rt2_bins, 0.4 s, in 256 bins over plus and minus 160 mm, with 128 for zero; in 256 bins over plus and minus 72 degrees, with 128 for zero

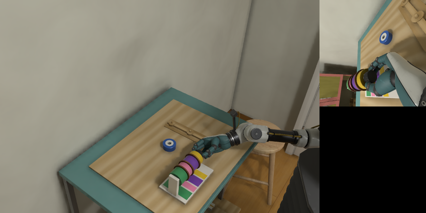R 467 -202 94, 49 87 0, 78 -44 -45, 29, tips 15 25 124, 24 68 125, 6 69 125, -10 40 66, -21 39 59. Base. Camera 501 689 1021, 11 -78 -62, -99 -15 2

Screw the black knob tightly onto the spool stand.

0 128 128 128 163 182 138 225 129 137 125 127 124 127 128 124 127 128 128 125 128 128 124 128 128 128
